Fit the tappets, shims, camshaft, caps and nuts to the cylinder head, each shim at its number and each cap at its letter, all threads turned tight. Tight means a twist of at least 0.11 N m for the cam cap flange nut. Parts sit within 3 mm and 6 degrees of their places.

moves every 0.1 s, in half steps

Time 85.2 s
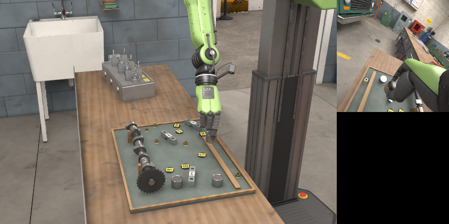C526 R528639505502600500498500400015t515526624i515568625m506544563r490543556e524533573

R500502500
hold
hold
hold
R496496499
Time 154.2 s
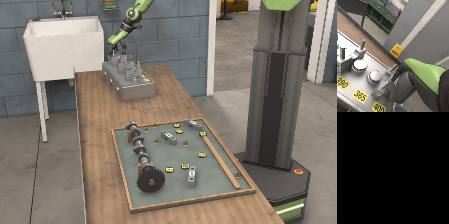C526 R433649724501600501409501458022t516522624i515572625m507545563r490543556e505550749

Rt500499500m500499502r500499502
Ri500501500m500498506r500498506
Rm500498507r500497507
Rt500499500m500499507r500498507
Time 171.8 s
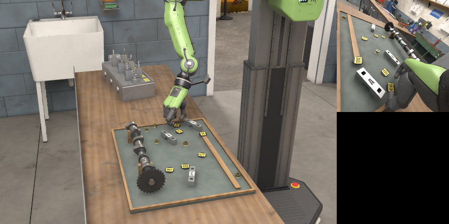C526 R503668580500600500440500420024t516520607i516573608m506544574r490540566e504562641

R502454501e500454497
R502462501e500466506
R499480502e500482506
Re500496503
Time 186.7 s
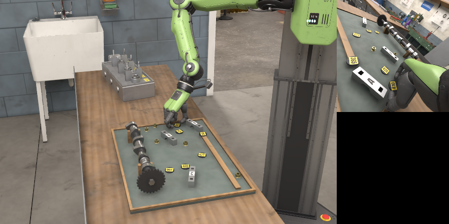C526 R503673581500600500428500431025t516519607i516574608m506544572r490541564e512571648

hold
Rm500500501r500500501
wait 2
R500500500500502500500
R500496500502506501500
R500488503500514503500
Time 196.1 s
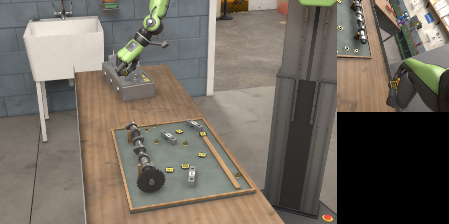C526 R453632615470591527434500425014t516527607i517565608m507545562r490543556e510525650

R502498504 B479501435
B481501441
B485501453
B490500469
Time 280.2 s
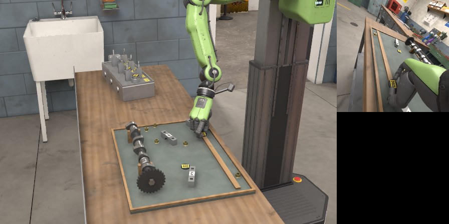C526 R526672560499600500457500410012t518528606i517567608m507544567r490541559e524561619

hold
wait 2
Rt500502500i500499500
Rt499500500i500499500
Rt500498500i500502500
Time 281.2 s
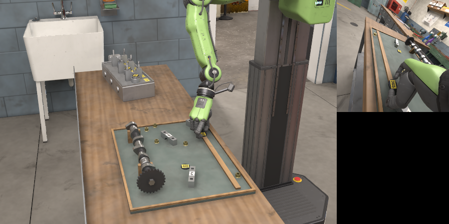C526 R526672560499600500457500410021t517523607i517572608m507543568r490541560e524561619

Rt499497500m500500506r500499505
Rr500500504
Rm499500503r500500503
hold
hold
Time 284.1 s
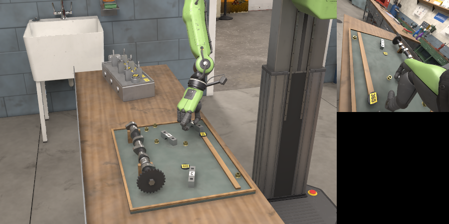C526 R515662555500600500443500418023t516521607i516573608m506543574r490540566e523551615

hold
hold
hold
R503498500
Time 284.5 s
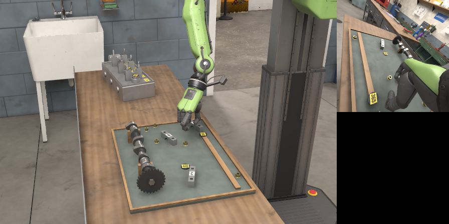C526 R515662556500600500443500418023t516521607i516573608m506543574r490540566e523551615

R508498499499506502500
R517494504499512504500
R526488509498518506500
R535482512495522509500
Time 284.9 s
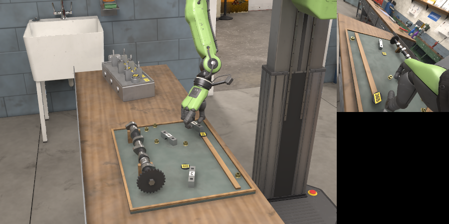C526 R519660557497600499435497424023t516521607i516573608m506543574r490540566e523550612

R538478514492522509500
R535478517493520508500
R528482516495516506500
R518488510496510505500
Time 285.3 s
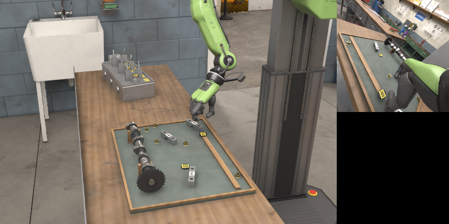C526 R526656559491599494426489433023t516521607i516573608m506543574r490540566e524547606

R509494505
hold
hold
hold
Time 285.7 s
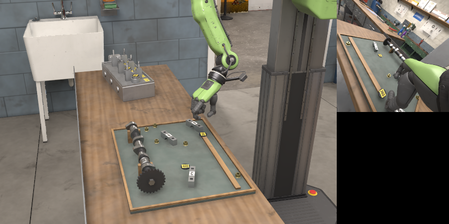C526 R526655560490599494426489434023t516521607i516573608m506543574r490540566e524546605

hold
R501508498e498512509
R500522500e498526509
R499538502e501534496
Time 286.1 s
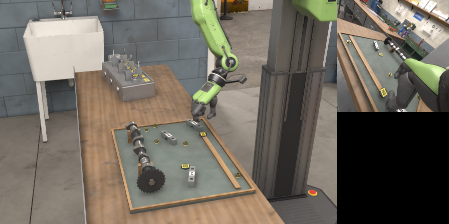C526 R526658560490599494426489434023t516521607i516573608m506543574r490540566e524549606

R500544500e500542497
R501538498e498542506
R501522498e499526507
Re499508502
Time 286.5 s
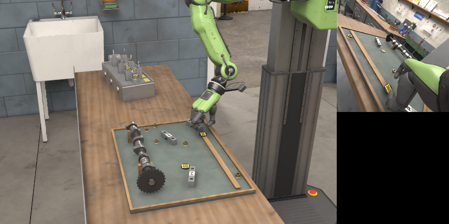C526 R526665560490599494426489434023t516521607i516573608m506543574r490540566e524556606

hold
hold
hold
R500502500501498498500
R500512500505492494500
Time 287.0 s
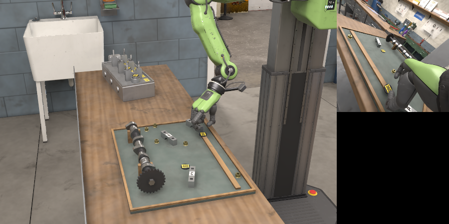C526 R526665560491599494426489433023t516521607i516573608m506543574r490540566e524556606

R500522500508488488500
R498524499508482488500
R498522499508480491500
R498518499505480494500
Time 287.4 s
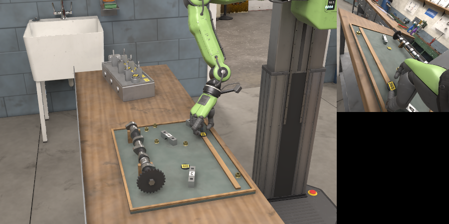C526 R526670560499600499434499425023t516521607i516573608m506543574r490540566e523559612

R500516497501482496500
R501510498498488499500
hold
hold
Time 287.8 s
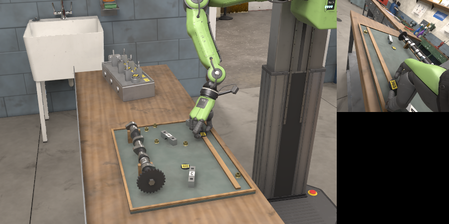C526 R526672560500600500441500419023t516521607i516573608m506543574r490540566e523564619

R501500498
Rt501505500i501496500
Ri501495500
Ri501495500
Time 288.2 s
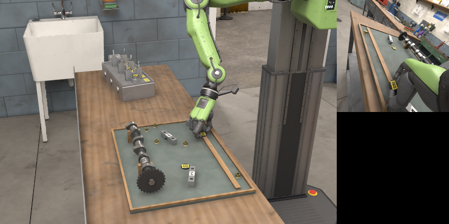C526 R526672560500600500441500419019t517524607i517571608m506543574r490540566e523564619

Ri500495500
Rt500501499i500495500
Rt500501500i500495500
Rt500503500i501495500
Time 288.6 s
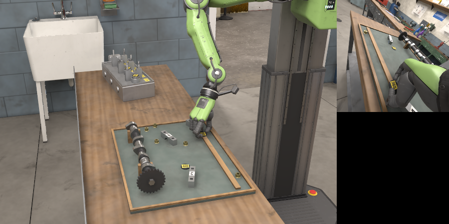C526 R526672559500600500441500419014t517526606i517566608m506543574r490540566e523564619

Rt500504500i500500499
Rt500501499i501497498
Rt500503498i501495497m500500498r500500498
Rm501500497r500500497
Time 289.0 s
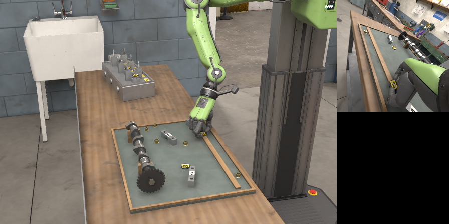C526 R526672560500600500441500419013t517527606i518566608m506543574r490540566e523564619

Rt500501499i500496499
Rm500500497r500500497
Rm500500497r500500497
Rm500500497
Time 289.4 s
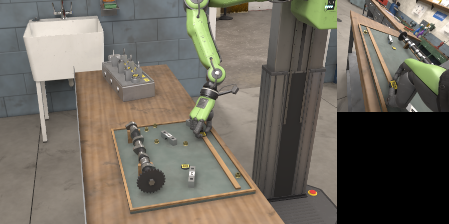C526 R526672560500600500441500419013t517527606i517566608m506543570r490540562e523564619

Rm500500497r500501498
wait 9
Ri500498499
Rt500500501i500499500
Rt500498500i500502500
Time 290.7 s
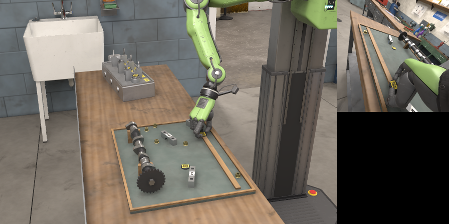C526 R526672560500600500441500419013t517527606i517566608m506543567r490541560e523564619

Rt500497500i500503500
Rt499495500i499505500
Rt499495500i499507500m500500502r500500502
Ri499505500m500500505r500499504
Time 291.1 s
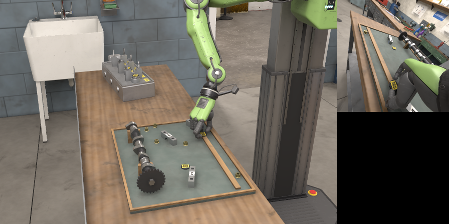C526 R526672560500600500441500419019t517523607i517570608m506543567r490541560e523564619

Rm500500506r500499505
Rm500500505
Ri500500499r500500502
Rr500500501
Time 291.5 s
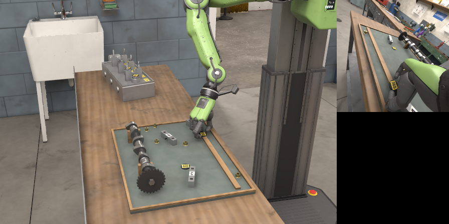C526 R526672560500600500441500419023t516520606i516574607m506543574r490540566e523564619

Rm500500501r500500501
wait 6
R500498500500502500500
R500492500500508503500
R499482502498516506500
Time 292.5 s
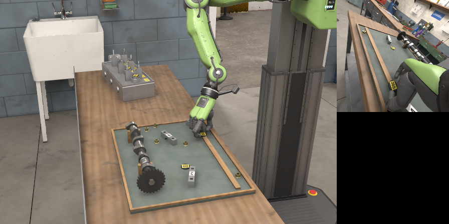C526 R526671560499600499438499422023t516520606i516574607m506543574r490540566e523563618

R500474503494524510500
R503470503491526511500e504474456
R505472504491522511500e506474453
R504480501493514508500e506482466
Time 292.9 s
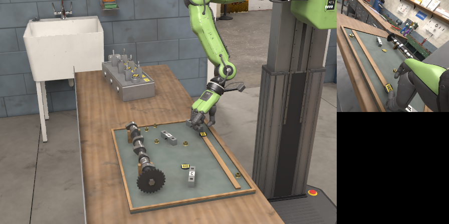C526 R526665560491599494426489433023t516520606i516574607m506543574r490540566e523558610

Re503492484
R500498503500502500500
R499500502
R500500500
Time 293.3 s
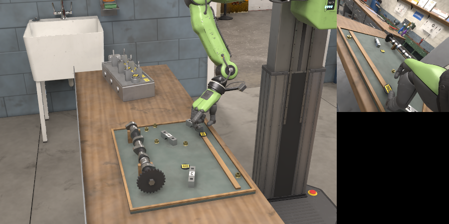C526 R526665560490599493425488435023t516520606i516574607m506543574r490540566e524557607

R500500500500500500500e499502507
Re498506511
R502502501
hold
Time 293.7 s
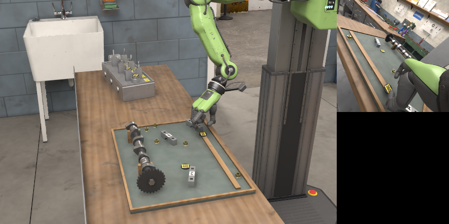C526 R526665560490599493425488435023t516520606i516574607m506543574r490540566e524557607

hold
hold
hold
hold
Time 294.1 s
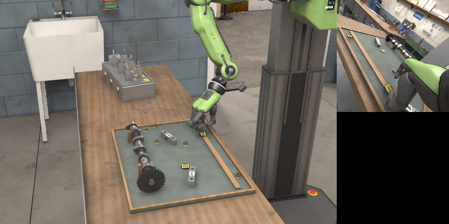C526 R526665560490599493425488435023t516520606i516574607m506543574r490540566e524557607

R498508499503494497500
R498516499507490492500
R498520499508488491500
R497520500508486491500
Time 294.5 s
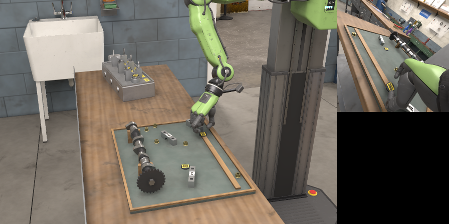C526 R526668560496600497430495429023t516520606i516574607m506543574r490540566e524557608

R498520499507480492500
R500522500505476494500
R500516500501482496500
hold
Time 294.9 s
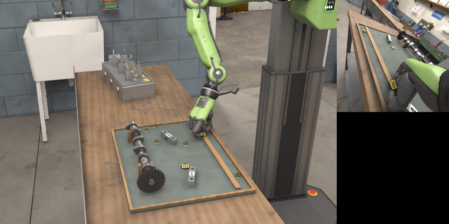C526 R526672560500600500440500420023t516520606i516574607m506543574r490540566e523563618

hold
R501498498500500500500
Rt501504500i501496500
Rt501505500i501495500
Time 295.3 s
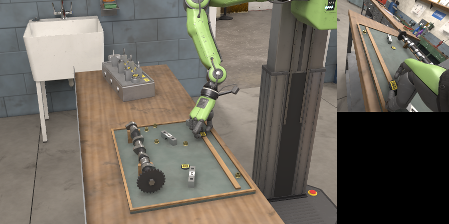C526 R526672560500600500440500420021t517522606i517572607m506543574r490540566e523563618

hold
Rt500503500i500495500
R500500500i500496501
Rt500501500i500496501
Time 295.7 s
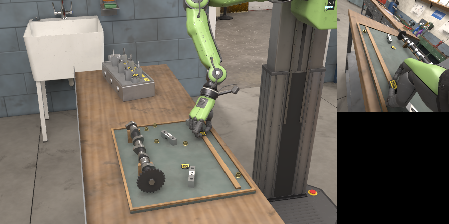C526 R526672560500600500440500420014t517526607i517566608m506543574r490540566e523563618

Rt501502500i501495500
Rt501503500i500500499
Rt500501499i500498499
Rt500503498i501496498m500500498r500500498
Rm500500497r500500497
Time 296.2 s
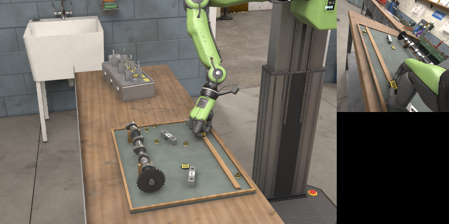C526 R526672560500600500440500420013t517526606i517565608m506543574r490540566e523563618

Rt500504499i501494498m500500497
Rm500500497r500500497
Rt499502499i500496499m500500497r500500497
Rm500500497
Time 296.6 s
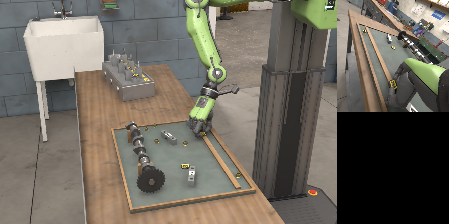C526 R526672560500600500440500420013t517527607i517566608m506543570r490540562e523563618

Rt500503498i501495498m500500497r500501498
Ri501494498m500500497r500501498
Rt500504498i501493497m500500497r500501497
Rt500505498m500500497
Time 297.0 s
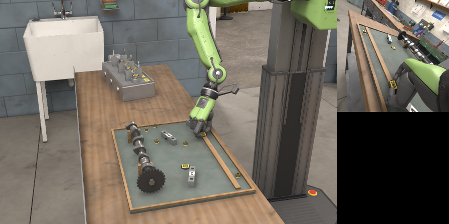C526 R526672560500600500440500420013t518527607i517566608m506543567r490541559e523563618

Ri502492497m500501498r500501498
Rm500501498
Rr499501499
Ri501492497m500501499
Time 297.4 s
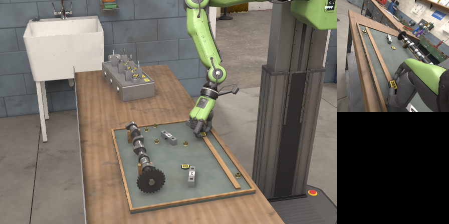C526 R526672560500600500439500420013t518527607i518566608m506544564r490542557e523563618

R502490501e500488500
R502474501e500472500
R500456500i501493497r500501499e501452490
R500448503t499503498i500495498e500444484
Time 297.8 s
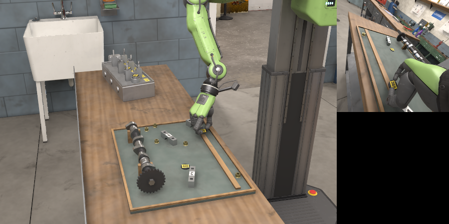C526 R526667560500600500440500420014t518527607i518565608m506545563r489543556e523558617

R502450501t499502498i500496498m500500502r501500501e500450494
R500460500m500499502r501499502e500468513
R499478502m500499503r500498503e500486513
Re500496506
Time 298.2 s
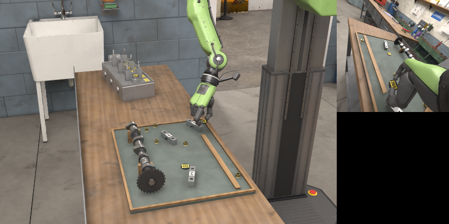C526 R526659560500600500440500420013t517527607i517566608m506544565r490542558e523550618

R500502500
hold
hold
hold
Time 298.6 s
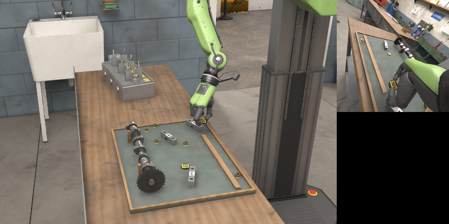C526 R526659560500600500440500420013t517527607i517566608m506544566r489541559e523551619

R498498499
R488500495502498501500
R472500489503494505500
R455500485503490508500
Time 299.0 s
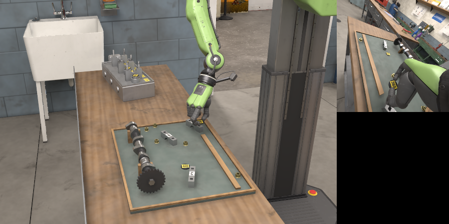C526 R522659558498600501442499419013t517527607i517566608m506544566r489541559e523550617

R438496481504486511500
R423490476505482512500
R410482473507480514500
R400476469507478516500i501495498
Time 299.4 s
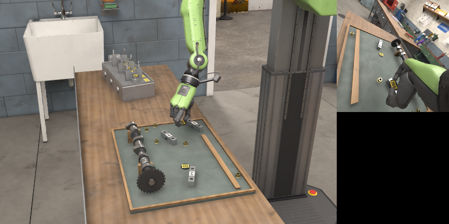C526 R507657554490599504452498412013t517527607i517566608m506544566r489541559e523547613

R395466465506476518500t500503499i501494498
R392454466506476518500t500503498m500500499r500501499
R395446468507476519500t499504498i501493497m500501498r500501498
R403438472507478519500t500505498
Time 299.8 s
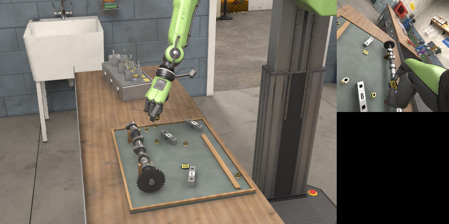C526 R481646546474596506471498404013t517527607i517565608m506545565r489542557e524545608

R413434473506478518500i502492496m500501498r500501498
R426434476507480516500
R438440481505484515500
R451448484504486511500t500506497m500500499
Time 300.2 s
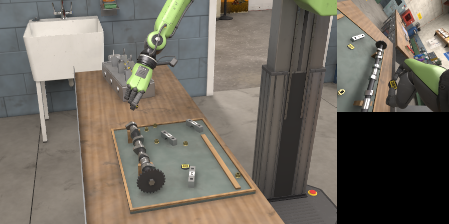C526 R466633542463593505484499401014t517527607i518565608m506545563r489543556e525542604

R464460490503490508500t499504498i500494498
R477472493502494507500
R490486497t499502498i500496498m500499501r500499501
Rt500502498m500499502r500499502
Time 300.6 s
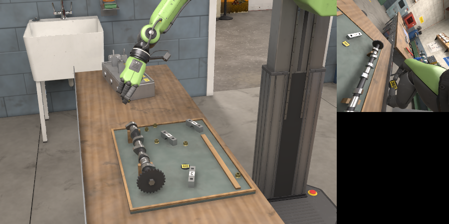C526 R461628540460591505488500401013t517527607i517565608m506545563r489543556e525541602

Rm500499503
Rr500499502
hold
B500500497
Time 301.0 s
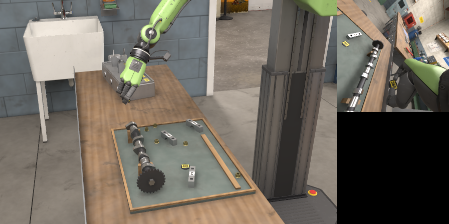C526 R461628540460591505488500401013t517527607i517566608m506544566r490542559e525541602

B499500489
B499500477
R499500504 B499500465
B498500454
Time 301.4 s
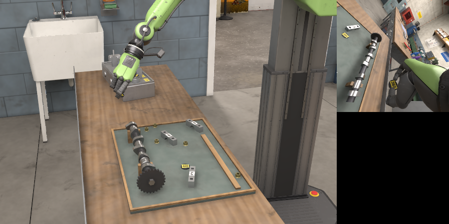C526 R453628555460591508480500402013t517527607i517566608m506544566r490541559e522541609

R499500504 B497500445
R499498504 B497500438
B497500431
B497500425
